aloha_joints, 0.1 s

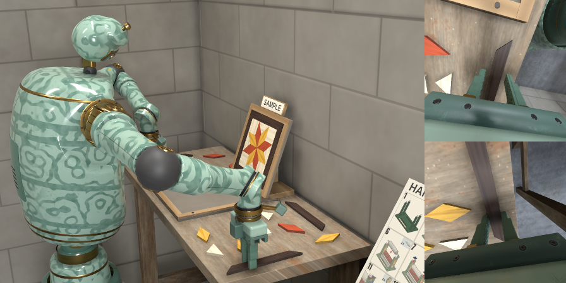R joints 76 89 -91 114 102 -80 48, 364 -458 817, 0 0 -100, 3 -100 0, 24. L joints 104 59 -122 141 -136 84 -29, 317 231 837, 0 0 -100, -100 0 0, 39. Torso joints 274. Base. Camera -174 -1552 1512, 36 88 -30, 92 -39 -3
[1.819, 1.033, -2.130, 2.461, -2.374, 1.460, -0.511, 0.35, 1.331, 1.556, -1.580, 1.993, 1.778, -1.400, 0.842, 0.22, 0.274, 0.000, 0.000, 0.000]

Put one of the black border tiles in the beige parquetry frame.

[1.819, 1.033, -2.130, 2.461, -2.374, 1.460, -0.511, 0.35, 1.336, 1.558, -1.574, 1.995, 1.791, -1.417, 0.847, 0.00, 0.274, 0.000, 0.000, 0.000]
